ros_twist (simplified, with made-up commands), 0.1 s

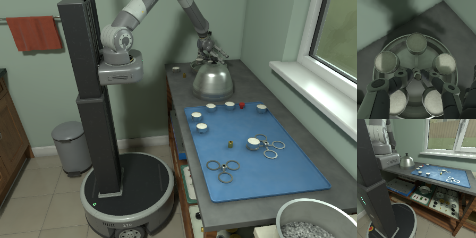R 619 467 879, 30 37 -88, 78 -62 0, 14, tips 0 -20 175, 30 125 156, 0 17 178, -30 125 157. Base. Camera 178 -1257 1508, 11 84 -54, 99 -14 -2

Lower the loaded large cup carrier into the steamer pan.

twist: {linear: {x: 0.000, y: 0.000, z: -0.025}, angular: {x: 0.00, y: 0.00, z: 0.00}}
gripper: {position: 0.000}
thumb: {thumb_x: 0.000, thumb_y: 0.000, thumb_z: 0.000}
index: {index_x: 0.000, index_y: 0.000, index_z: 0.000}
middle: {middle_x: 0.000, middle_y: 0.000, middle_z: 0.000}
ring: {ring_x: 0.000, ring_y: 0.000, ring_z: 0.000}
cmd_vel: {linear: {x: 0.000, y: 0.000}, angular: {z: 0.00}}
